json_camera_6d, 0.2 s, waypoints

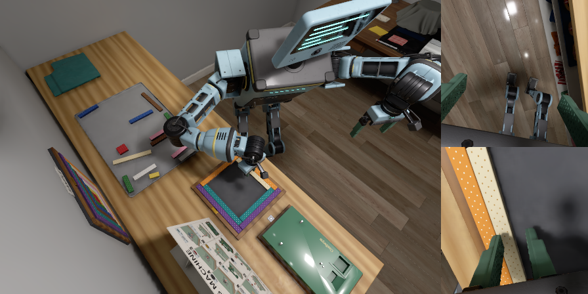R 129 106 1000, 3 49 87, -76 58 -30, 28. L 537 -57 825, -3 53 85, -98 15 -12, 110. Base. Camera 948, 3 -53 -85
{"right": {"position": [0.129, 0.106, 1.000], "rotation": [0.653, 0.649, -0.389, -0.756, 0.582, -0.299], "gripper": 0.028}, "left": {"position": [0.537, -0.057, 0.825], "rotation": [0.191, 0.833, -0.520, -0.981, 0.147, -0.124], "gripper": 0.110}, "base": [0.000, 0.000, 0.000]}

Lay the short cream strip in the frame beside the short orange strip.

{"right": {"position": [0.099, 0.100, 0.991], "rotation": [0.566, 0.705, -0.426, -0.824, 0.478, -0.304], "gripper": 0.028}, "left": {"position": [0.536, -0.057, 0.825], "rotation": [0.191, 0.833, -0.520, -0.981, 0.148, -0.124], "gripper": 0.110}, "base": [0.000, 0.000, 0.000]}
